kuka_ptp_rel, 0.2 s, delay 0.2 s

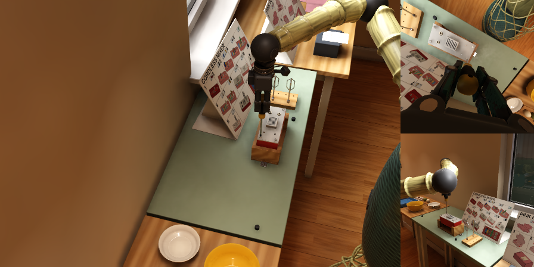R joints 112 55 84 119 -72 -95 -134, 609 -216 282, -3 0 -100, -31 95 1, 31. Torso joints 626. Base. Camera 286 888 1393, 31 -60 -74, -91 -42 -4

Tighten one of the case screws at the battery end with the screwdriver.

PTP_REL {A1 0.08, A2 0.01, A3 0.02, A4 -0.11, A5 0.08, A6 -0.09, A7 -0.10}
GRIP(21.5)
